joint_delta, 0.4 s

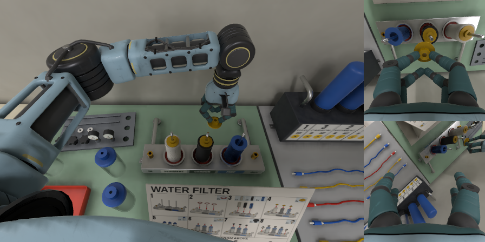R joints 36 106 -23 95 -47 95 115, 375 -436 1254, 12 47 -88, 34 81 48, 112, tips 19 -66 131, 19 66 131, -19 66 131, -19 -66 131. L joints 84 13 -83 89 85 -96 -6, 447 -18 1088, -1 1 -100, -15 99 1, 15, tips 19 16 130, 19 -16 131, -19 -6 127, -19 6 127. Torso joints 815. Base. Head 13 56. Camera 123 13 1503, 55 13 -83, 22 -98 0

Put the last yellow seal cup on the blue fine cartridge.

R497500507500501503503500m500500500r500500500 L513327494327492511663485t500490496i500516493m500506497r500494497 T498 B500500500 E500500
